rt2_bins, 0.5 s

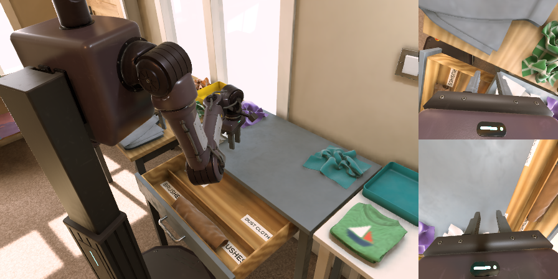R 425 -193 886, -1 0 -100, -100 1 1, 36. L 426 148 885, 1 0 -100, 100 0 1, 36. Base. Camera -401 -667 1613, 65 47 -59, 52 -85 -10

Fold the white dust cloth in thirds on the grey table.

0 137 185 118 129 121 88 165 157 102 118 127 123 87 167 128 128 128
